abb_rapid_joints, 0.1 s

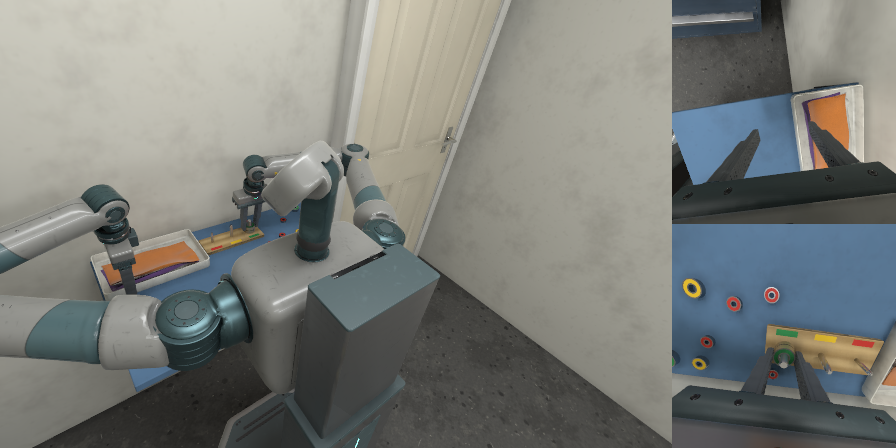R joints 95 36 -97 110 -97 82 -105, 609 -149 842, 17 0 -99, 0 100 0, 38. L joints 96 61 -83 137 91 -94 -14, 461 285 912, 17 0 -99, 98 1 17, 90. Torso joints 580. Base. Camera -339 334 1620, 59 -57 -57, -62 -77 14
T_ROB_R: MoveAbsJ [95.4,35.7,-96.8,109.7,-96.8,82.4,-105.2], vmax, fine, tool0;
T_ROB_R: g_MoveTo 38.4;
T_ROB_L: MoveAbsJ [96.0,61.5,-82.7,136.8,91.4,-94.0,-14.5], vmax, fine, tool0;
T_ROB_L: g_MoveTo 90.1;
Set_torso [579.9];
Set_base [0.0,0.0,0.0];

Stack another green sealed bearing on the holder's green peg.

T_ROB_R: MoveAbsJ [95.3,35.5,-96.8,109.2,-96.8,82.3,-105.6], vmax, fine, tool0;
T_ROB_R: g_MoveTo 52.4;
T_ROB_L: MoveAbsJ [96.0,61.4,-82.7,136.7,91.4,-94.0,-14.5], vmax, fine, tool0;
Set_base [-0.1,0.1,0.0];
